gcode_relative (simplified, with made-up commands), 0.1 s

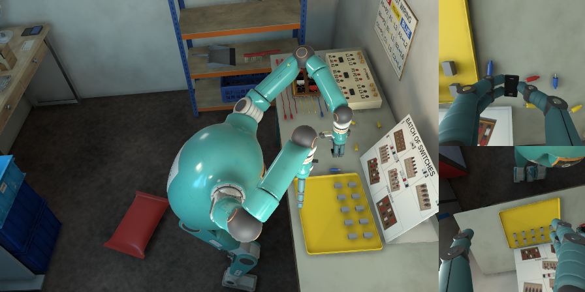R 319 -190 1153, 0 0 -100, 0 100 0, 126, tips 0 -75 146, 12 74 147, -12 74 147. L 467 193 904, -1 8 -100, -15 99 8, 17, tips 0 16 144, 12 -17 146, -12 -18 146. Base. Camera 300 -937 2188, -20 64 -74, 98 17 -12

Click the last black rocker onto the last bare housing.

T2 G91 G1 X-9.6 Y27.0 Z0.3 A0.7 B0.1 C-0.4 S2.0
